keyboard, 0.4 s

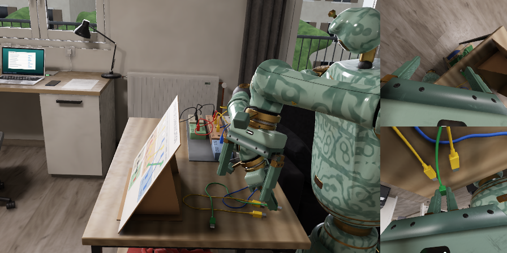R 269 538 811, 48 86 -20, 38 1 93, 14. L 128 345 596, -19 97 -16, -62 1 79, 110. Base. Camera 582, 2 36 93, 100 -6 0

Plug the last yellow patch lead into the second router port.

R> d5 f24 w4 q11 z10
